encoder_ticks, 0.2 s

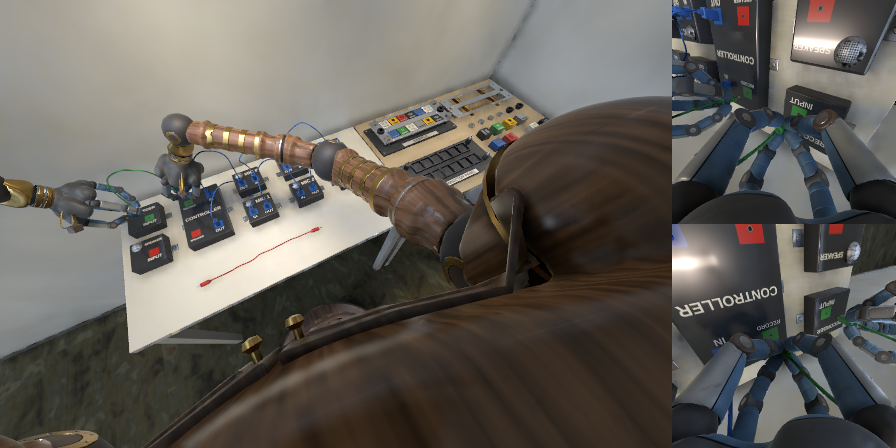R joints 2 61 -66 69 63 -70 19, 771 250 99, 12 48 -87, 77 51 39, 11, tips 0 -14 177, 16 -3 178, -3 17 178, -14 0 176. L joints 58 86 -107 70 126 -65 -38, 767 404 102, 7 -55 -84, -78 49 -38, 11, tips 0 13 176, 17 4 177, -3 -17 177, -12 0 176. Torso joints 333. Base. Camera 96 -26 758, 42 -22 -88, -46 -89 0
2071,2742,1298,2829,2767,1248,2263,11,0,-14,177,16,-3,178,-3,17,178,-14,0,176,2709,3023,833,2844,3486,1309,1613,11,0,13,176,17,4,177,-3,-17,177,-12,0,176,333,0,0,2048

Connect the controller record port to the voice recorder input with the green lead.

2062,2742,1305,2798,2792,1246,2220,0,0,-14,176,11,0,175,0,12,175,-11,0,175,2688,3009,836,2803,3484,1276,1573,0,0,14,176,12,0,175,0,-11,175,-11,0,175,333,0,0,2048
